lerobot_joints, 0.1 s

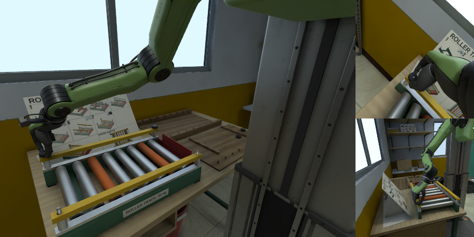R joints -12 41 86 -62 79, 376 -525 125, 3 -6 -100, 40 -91 6, 11, tips 15 28 124, 16 65 125, 6 44 72, -10 40 64. Torso joints 921. Base. Camera 318 138 445, -53 -78 -34, -83 55 4
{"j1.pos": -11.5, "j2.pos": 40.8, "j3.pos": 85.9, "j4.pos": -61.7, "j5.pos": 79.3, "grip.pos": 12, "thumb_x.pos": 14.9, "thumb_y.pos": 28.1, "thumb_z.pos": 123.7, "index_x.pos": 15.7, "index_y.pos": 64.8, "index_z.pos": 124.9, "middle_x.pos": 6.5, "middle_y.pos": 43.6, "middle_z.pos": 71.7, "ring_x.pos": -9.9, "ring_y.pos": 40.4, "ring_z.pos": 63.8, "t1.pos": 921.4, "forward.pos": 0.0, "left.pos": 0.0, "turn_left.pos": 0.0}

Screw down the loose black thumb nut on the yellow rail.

{"j1.pos": -9.8, "j2.pos": 40.1, "j3.pos": 85.3, "j4.pos": -65.5, "j5.pos": 81.4, "grip.pos": 0, "thumb_x.pos": 18.9, "thumb_y.pos": 61.9, "thumb_z.pos": 109.9, "index_x.pos": 21.5, "index_y.pos": 32.0, "index_z.pos": 110.2, "middle_x.pos": 6.5, "middle_y.pos": 43.5, "middle_z.pos": 68.8, "ring_x.pos": -9.9, "ring_y.pos": 40.4, "ring_z.pos": 60.9, "t1.pos": 921.4, "forward.pos": 0.0, "left.pos": 0.0, "turn_left.pos": 0.0}
